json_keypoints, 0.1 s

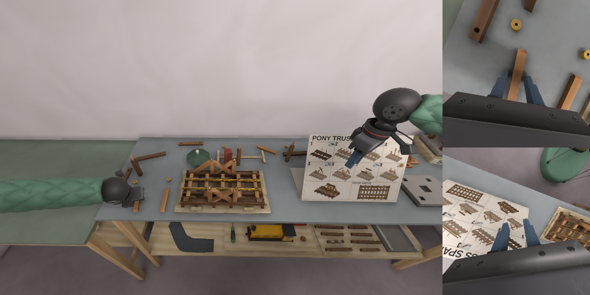R 541 -427 1163, 0 0 -100, -54 84 0, 30. L 539 388 898, 37 9 -92, 24 -97 0, 36. Base. Head 1 43. Camera 142 2 1595, 73 2 -69, 3 -100 0
{"right": {"points": [541.6, -426.6, 1282.8, 554.7, -447.9, 1162.8, 527.7, -406.1, 1162.8]}, "left": {"points": [494.1, 376.7, 1008.6, 545.4, 360.6, 897.7, 532.0, 414.9, 897.8]}, "base": [0.0, 0.0, 0.000], "head": [0.025, 0.750]}

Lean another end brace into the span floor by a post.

{"right": {"points": [541.9, -426.7, 1282.6, 555.0, -447.9, 1162.6, 528.0, -406.2, 1162.6]}, "left": {"points": [494.1, 376.7, 1008.4, 541.2, 378.0, 897.6, 536.4, 397.4, 897.6]}, "head": [0.023, 0.749]}
